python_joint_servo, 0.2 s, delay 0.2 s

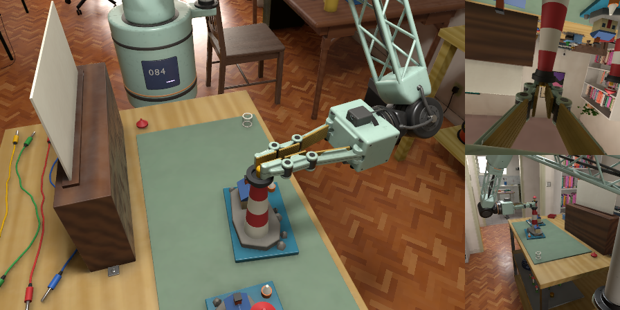R joints -30 66 80 -71 103 -33, 863 128 235, 13 -99 0, 99 13 0, 13. Torso joints 154. Camera 1282 -59 696, -69 20 -69, 27 96 0
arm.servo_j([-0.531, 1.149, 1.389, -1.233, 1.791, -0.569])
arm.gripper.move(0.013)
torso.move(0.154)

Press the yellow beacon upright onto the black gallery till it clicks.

arm.servo_j([-0.531, 1.161, 1.384, -1.232, 1.787, -0.564])
arm.gripper.move(0.007)
